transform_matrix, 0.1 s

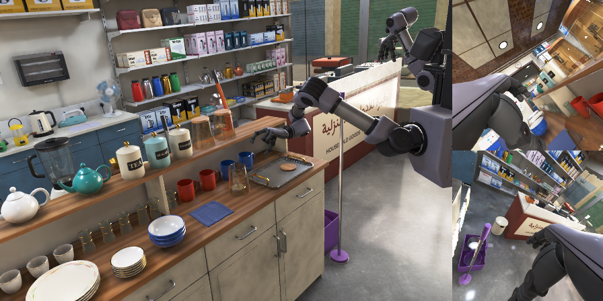R 617 -82 520, 0 0 -100, 100 0 0, 96, tips 15 -12 123, 26 105 124, 5 106 125, -16 106 122, -40 102 103. L 371 661 233, -23 73 -64, 11 -64 -76, 81, tips 15 1 124, 25 -94 125, 5 -95 125, -11 -40 66, -27 -37 59. Base. Camera -998 908 766, 93 -6 -36, -11 -99 -11
right matrix: 0.000 1.000 0.000 0.617 1.000 0.000 -0.001 -0.082 -0.001 0.000 -1.000 0.520; gripper: 0.096; thumb: 0.015 -0.012 0.123; index: 0.026 0.105 0.124; middle: 0.005 0.106 0.125; ring: -0.016 0.106 0.122; little: -0.040 0.102 0.103
left matrix: 0.968 0.109 -0.228 0.371 0.244 -0.636 0.732 0.661 -0.066 -0.764 -0.642 0.233; gripper: 0.081; thumb: 0.015 0.001 0.124; index: 0.025 -0.094 0.125; middle: 0.005 -0.095 0.125; ring: -0.011 -0.040 0.066; little: -0.027 -0.037 0.059
base: 0.000 0.000 0.000

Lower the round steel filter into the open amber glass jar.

right matrix: 0.000 1.000 0.000 0.617 1.000 0.000 0.000 -0.082 0.000 0.000 -1.000 0.520
left matrix: 0.965 0.105 -0.242 0.366 0.255 -0.610 0.751 0.649 -0.068 -0.785 -0.615 0.236; thumb: 0.015 0.002 0.124; little: -0.028 -0.037 0.059
